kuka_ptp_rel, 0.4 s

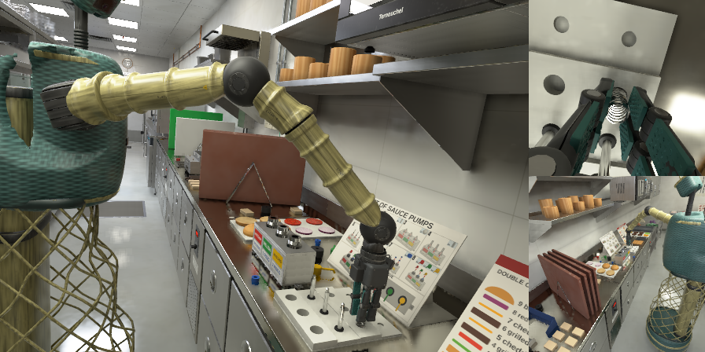R joints 109 33 0 63 -15 -44 -19, 832 -640 58, 0 0 -100, -3 -100 -1, 19. Torso joints 833. Base. Camera 294 -1322 544, 31 93 -19, 95 -29 11

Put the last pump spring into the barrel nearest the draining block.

PTP_REL {A1 1.85, A2 -0.03, A3 -0.76, A4 1.24, A5 -0.23, A6 -0.31, A7 0.21}
GRIP(10.0)
